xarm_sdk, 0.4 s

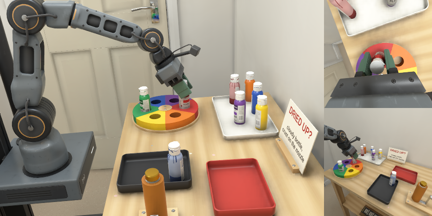R 530 37 88, 49 -8 -87, -16 -99 0, 32. Base. Camera 474 -928 492, -2 90 -43, 100 -2 -9
arm.set_servo_cartesian([530.0, 36.6, 87.6, -179.9, -30.0, -9.2])
arm.set_gripper_position(287)
base.move(0.0, 0.0, 0.0)

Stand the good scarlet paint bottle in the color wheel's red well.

arm.set_servo_cartesian([530.3, 36.6, 75.5, -179.8, -30.1, -9.2])
arm.set_gripper_position(405)
base.move(0.1, 0.0, 0.0)
